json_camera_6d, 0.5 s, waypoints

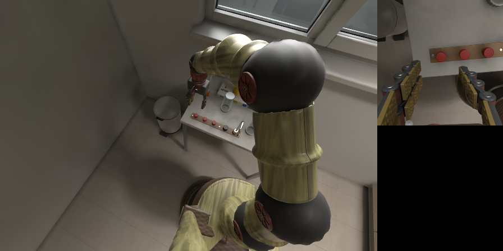R 45 -122 853, 0 43 90, 88 43 -20, 60. Base. Camera 1590, 0 -43 -90
{"arm": {"position": [0.045, -0.122, 0.853], "rotation": [0.472, -0.797, 0.377, 0.881, 0.427, -0.203], "gripper": 0.060}, "base": [0.000, 0.000, 0.000]}

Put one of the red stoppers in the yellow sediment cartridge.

{"arm": {"position": [0.045, -0.084, 0.932], "rotation": [0.472, -0.797, 0.376, 0.881, 0.427, -0.203], "gripper": 0.060}, "base": [0.000, 0.000, 0.000]}
